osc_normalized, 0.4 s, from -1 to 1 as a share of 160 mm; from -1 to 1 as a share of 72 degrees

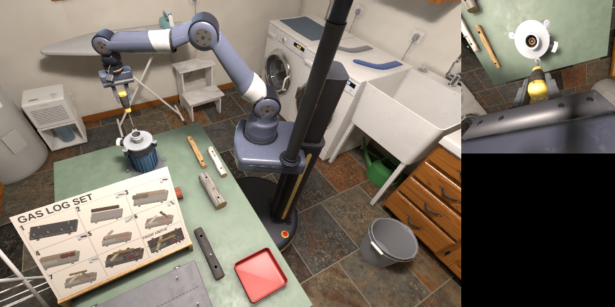R 639 30 1125, 0 1 -100, 87 50 0, 31. Base. Camera 198 848 1724, 0 -68 -74, -100 -4 5

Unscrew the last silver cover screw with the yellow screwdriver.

[-0.008, 0.002, 0.001, 0.003, -0.005, 0.711, 0.61, 0.000, 0.000, 0.000]
